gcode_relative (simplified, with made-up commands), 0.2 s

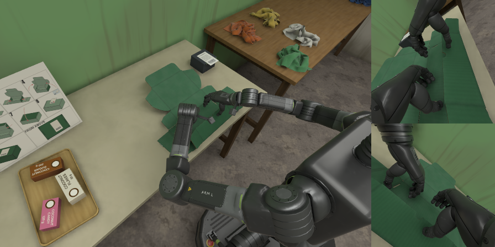R 545 -42 835, 21 9 -97, 91 36 23, 65, tips 14 3 124, 21 83 125, 4 83 125, -12 83 122, -27 85 109. L 541 73 797, 1 0 -100, -61 79 -1, 56, tips 14 -9 124, 20 -81 125, 4 -80 125, -13 -75 122, -28 -76 109. Base. Camera 62 534 1644, 46 -40 -79, -55 -83 10

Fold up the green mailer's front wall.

T1 G91 G1 X-6.7 Y-1.0 Z7.8 A0.0 B0.0 C0.0 S40.2
T2 G91 G1 X0.0 Y0.0 Z0.0 A0.0 B0.0 C0.0 S54.2
